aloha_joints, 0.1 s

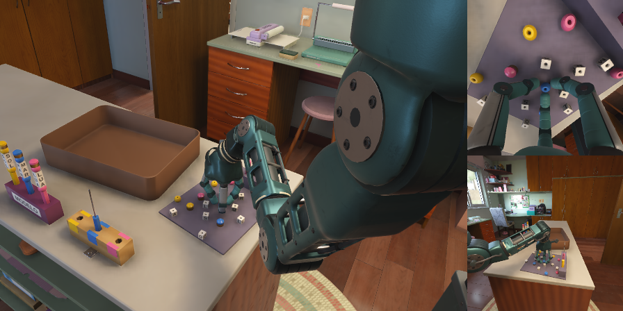R joints 64 21 86 31 -82 130, 333 -388 21, 1 0 -100, -98 20 -1, 23, tips 0 -20 152, 17 10 152, -17 10 152. Torso joints 673. Base. Camera 158 244 614, 20 -80 -56, -96 -28 6
[1.116, 0.370, 1.507, 0.545, -1.424, 2.272, 0.16, 0.000, -0.020, 0.152, 0.017, 0.010, 0.152, -0.017, 0.010, 0.152, 0.673, 0.000, 0.000, 0.000]

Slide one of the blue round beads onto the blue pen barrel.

[1.116, 0.369, 1.505, 0.545, -1.420, 2.270, 0.13, 0.000, -0.017, 0.153, 0.014, 0.008, 0.153, -0.015, 0.008, 0.153, 0.673, 0.000, 0.000, 0.000]
